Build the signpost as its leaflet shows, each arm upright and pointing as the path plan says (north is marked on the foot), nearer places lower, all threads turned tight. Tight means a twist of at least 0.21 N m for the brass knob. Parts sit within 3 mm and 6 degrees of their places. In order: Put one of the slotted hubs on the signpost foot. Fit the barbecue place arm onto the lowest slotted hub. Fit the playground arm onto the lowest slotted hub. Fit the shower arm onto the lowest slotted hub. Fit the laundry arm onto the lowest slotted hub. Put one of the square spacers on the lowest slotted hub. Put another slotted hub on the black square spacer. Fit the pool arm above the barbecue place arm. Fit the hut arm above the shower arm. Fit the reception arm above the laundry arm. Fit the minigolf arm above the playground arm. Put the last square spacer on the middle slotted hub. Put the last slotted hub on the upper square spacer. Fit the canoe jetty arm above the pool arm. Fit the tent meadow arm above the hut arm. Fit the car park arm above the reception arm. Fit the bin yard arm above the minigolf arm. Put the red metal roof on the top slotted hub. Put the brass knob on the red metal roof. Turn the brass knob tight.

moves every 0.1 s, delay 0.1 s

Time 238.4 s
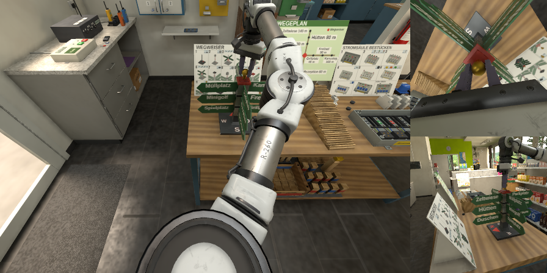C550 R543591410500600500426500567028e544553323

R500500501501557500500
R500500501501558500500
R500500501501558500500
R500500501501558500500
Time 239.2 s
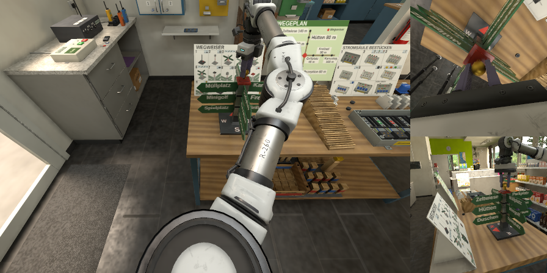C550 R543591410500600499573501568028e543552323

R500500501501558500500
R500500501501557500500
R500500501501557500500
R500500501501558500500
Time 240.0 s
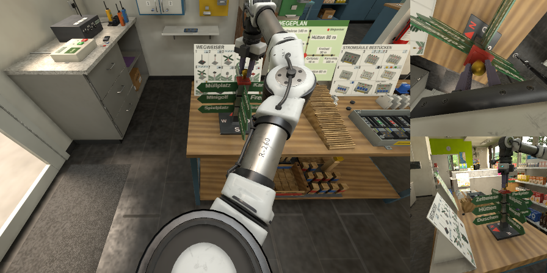C550 R543591410500600500569500427028e543550322

R500500501501558501500
R500500501501558501500
R500500501501558500500
R500500501501558500500
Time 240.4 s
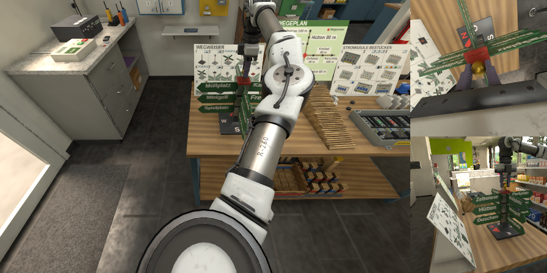C550 R543591410500600499493499400028e542549322

R500500501501557500500
R500500501501553500500
R500500501501535500500
hold
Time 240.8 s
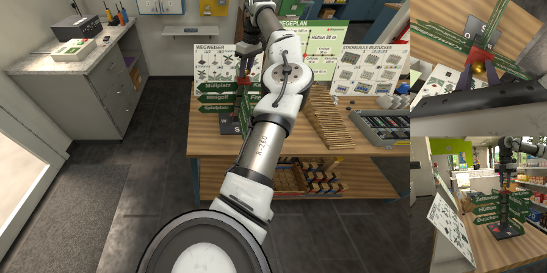C550 R543591410500600499417499445028e542548322

hold
hold
R500500501501500500510
hold
hold
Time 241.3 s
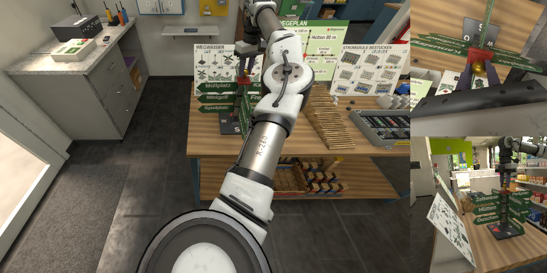C550 R543591410499600500410499455028e542548322

hold
hold
hold
R500500500500487499500
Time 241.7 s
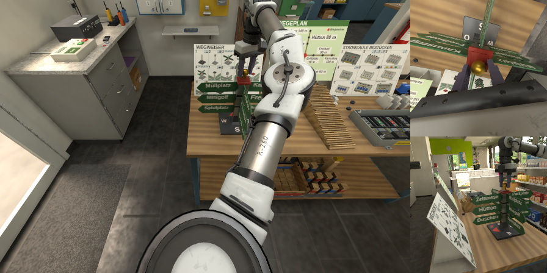C550 R543591411500600500411500455038e542548322

R500500500500465499500
R500500500499448500500
R501500500499442500500
R500500500500441499500
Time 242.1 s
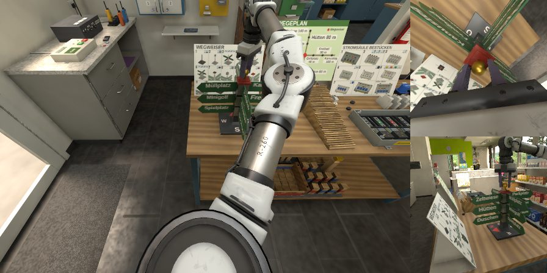C550 R543591411500600500446500416038e542549322

R500500500500441499500
R500500500500441500500
R500500500499441500500
R500500500500441499500
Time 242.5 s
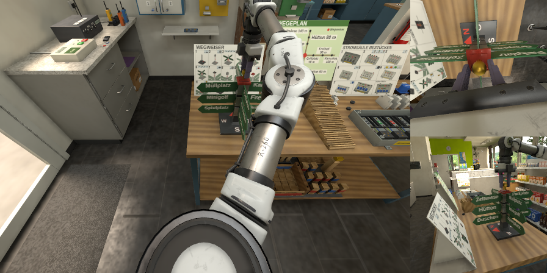C550 R543591411500600500527500404038e543549322

R499500500500441499500
R500501499500442500500
R500501500499442500500
R501500500500441499500
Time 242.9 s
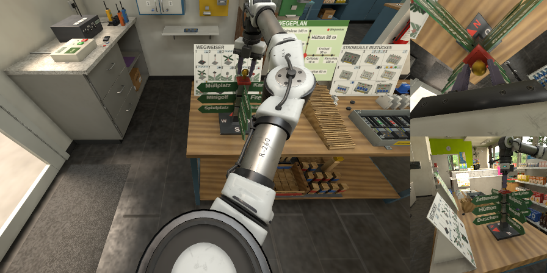C550 R543591410500600500590500457038e543550322

R500500500500441499500
R500500500500441500500
R500500500499441500500
R500500500500441499500
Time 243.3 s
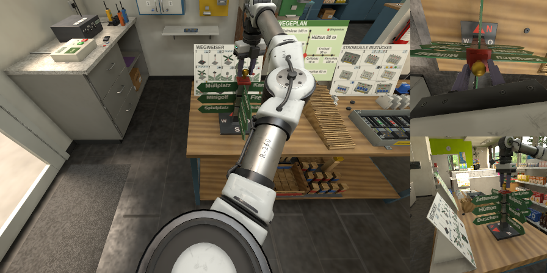C550 R543591410500600500592500539038e543551322

R500500500500441499500
R500500500499441500500
R500500500499442500500
R500500500500442500500
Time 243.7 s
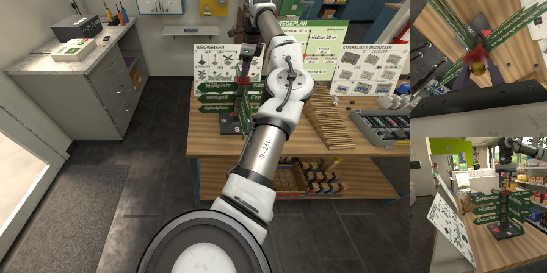C550 R543591411500600500541500591038e543552322

R500500500500441500500
R500500500499441499500
R500500500499441499500
R500500500500441500500
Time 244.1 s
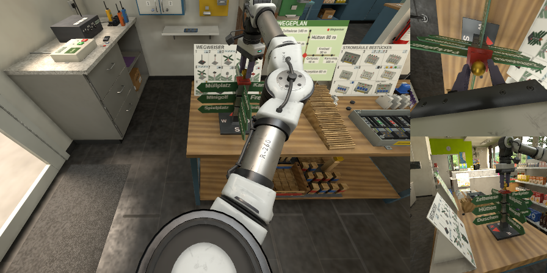C550 R543591410500600500450500586038e543552323

R500500500500441500500
R500500500500454499461
R500500500500476499500
hold
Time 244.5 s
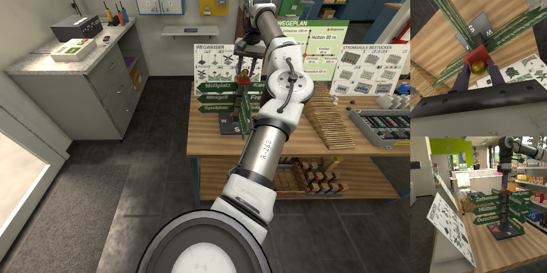C550 R543591410500600500405500531038e544553322

hold
hold
hold
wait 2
R500500500500524501500
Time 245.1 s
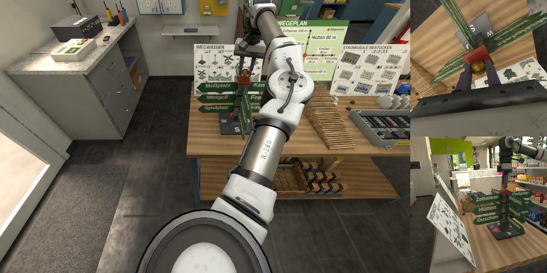C550 R543591410500600500404500530029e544553322

R500500500500547501500
R500500500500558501500
R500500501501559501500
R500500501501559501500
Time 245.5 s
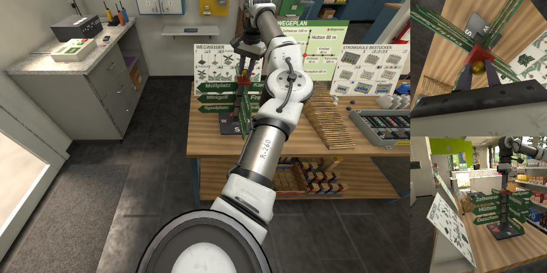C550 R543591410500600500425500567029e543552323

R500500501501559501500
R500500501501559500500
R500500501502559500500
R500500501502559500500
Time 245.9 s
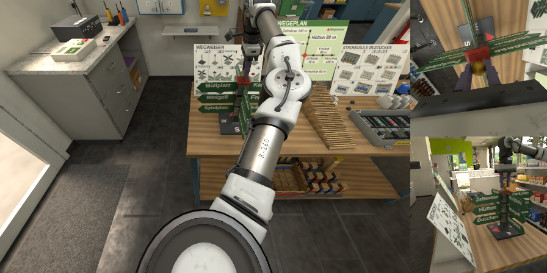C550 R543591410500600499501501600029e542552323

R500500501502559500500
R500500501501559500500
R500500501501559500500
R500500501501559500500
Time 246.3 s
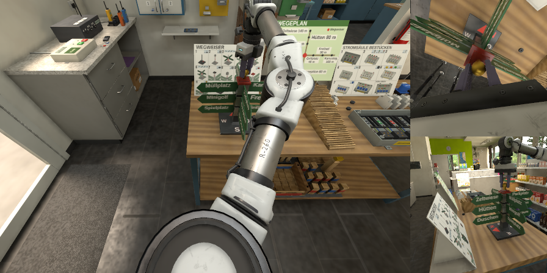C550 R543591410500600500582501557029e543551322

R500500501501559500500
R500500501501559500500
R500500501500559500500
R500500501500559500500
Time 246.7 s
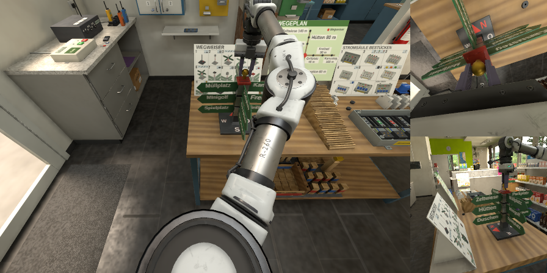C550 R543591410500600500597500476029e543551322

R500500501501559500500
R500500501501559500500
R500500501501559500500
R500500501501559501500
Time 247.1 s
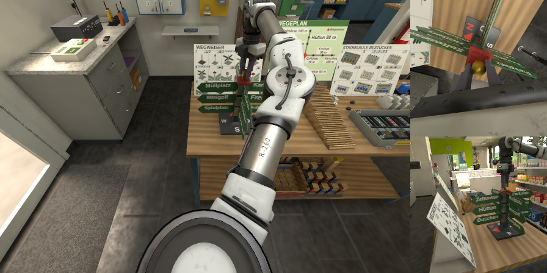C550 R543591410500600500546500411029e543550322

R500500501501559501500
R500500501501559501500
R500500501501559500500
R500500501501559500500
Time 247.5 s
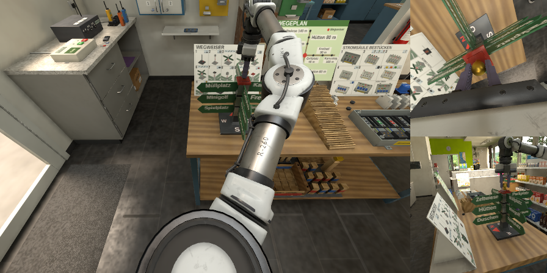C550 R543591410500600499463499407029e542549322

R500500501501555500500
R500500501501535500500
hold
R500500501501502499500
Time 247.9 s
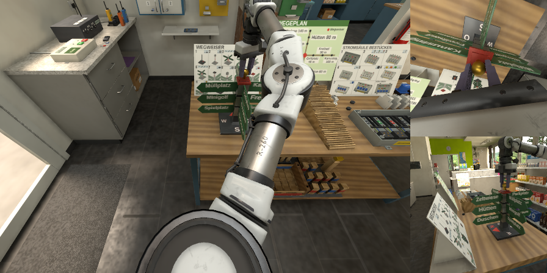C550 R543591410499600500411499454029e542549322

hold
hold
R500500501500500499510
hold
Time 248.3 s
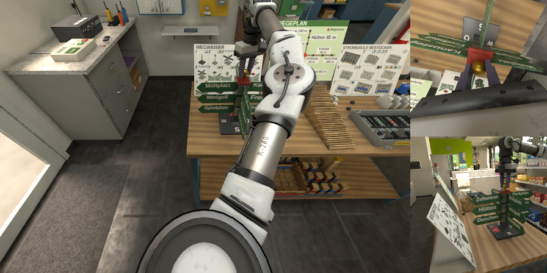C550 R543591410499600500410499456029e542548322

hold
hold
hold
hold
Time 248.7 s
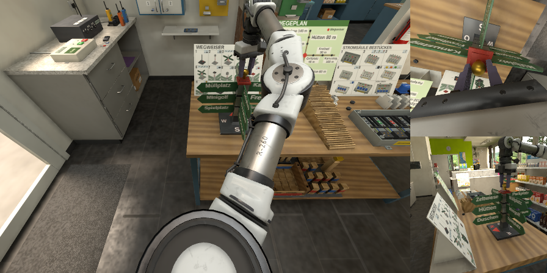C550 R543591411500600500410500456038e542548322

R501500500500496500500
R501500499500476500500
R500500500500455500500
R500500500500444500500
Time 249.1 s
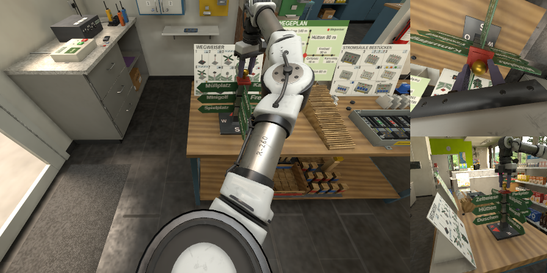C550 R543591411500600500417500444039e542549322

R500500500500442499500
R500500500500441499500
R500500500499441499500
R500500500499441500500
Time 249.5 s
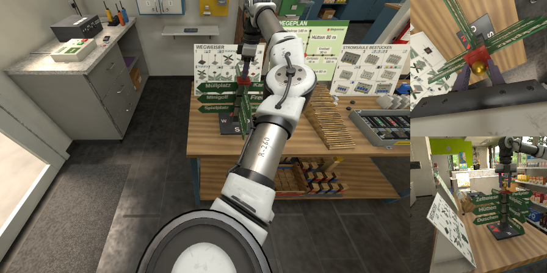C550 R543591411500600500485500401039e543549322

R500500500500441500500
R500501500500441500500
R500500500500441499500
R500500500500441499500
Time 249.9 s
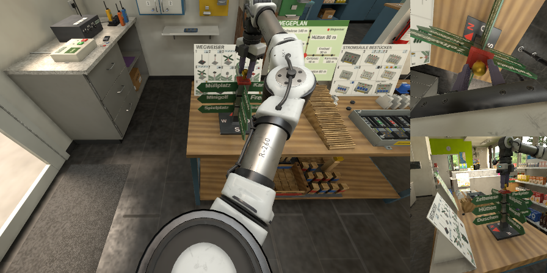C550 R543591411500600500564500423039e543550322

R500500500500441499500
R500500500499441500500
R500500500499441500500
R500500500500441500500
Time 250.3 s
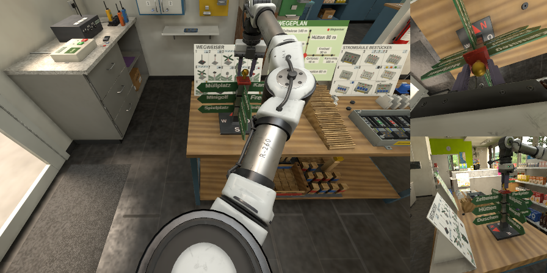C550 R543591410500600500599500487039e543551322

R500500500500441499500
R500500500500441499500
R500500500499441500500
R500500500499441500500
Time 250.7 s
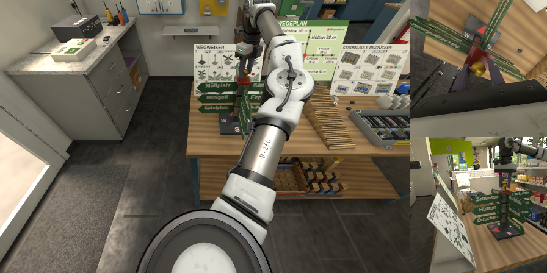C550 R543591411500600500567500574039e543552322

R500500500500441500500
R500501500500441500500
R500501500500441499500
R500500500500441499500
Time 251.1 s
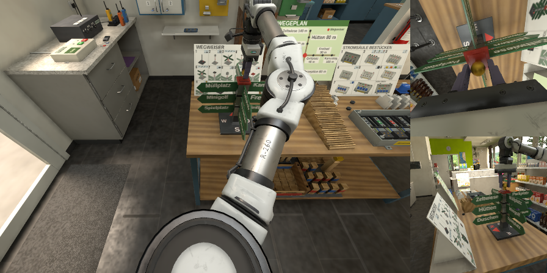C550 R543591411500600500489500599039e543552322

R500499500499441499500
R500500500499441500500
R500500500500445500461
R500500500500465500500
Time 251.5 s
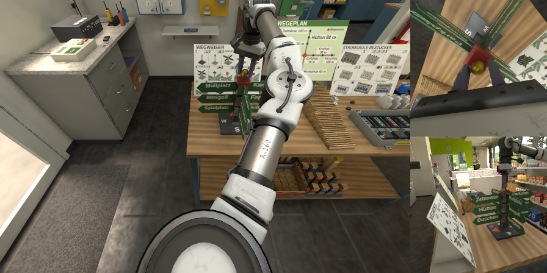C550 R543591411500600500418500557039e543553323

R500500500500486500500
R500500500
hold
hold
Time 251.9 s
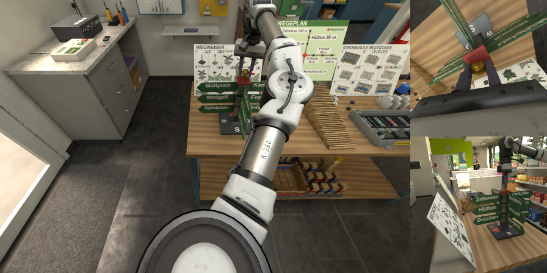C550 R543591410500600500404500529029e544553323

hold
hold
R500500500500524500500
R500500500500548500500
R500500500500558500500
